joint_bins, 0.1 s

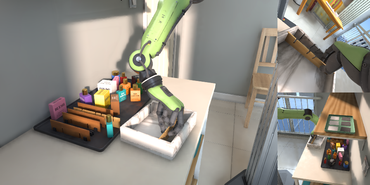R joints -63 92 65 57 24, 274 -559 829, 23 -4 -97, 32 95 3, 9, tips 14 34 124, 23 58 125, 6 58 125, -10 43 56. Torso joints 713. Base. Camera 798 -536 1189, -89 -19 -41, -20 98 -1

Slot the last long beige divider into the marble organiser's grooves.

128 128 128 127 128 31 128 128 128 128 128 128 128 128 128 128 128 130 132 128 128 128
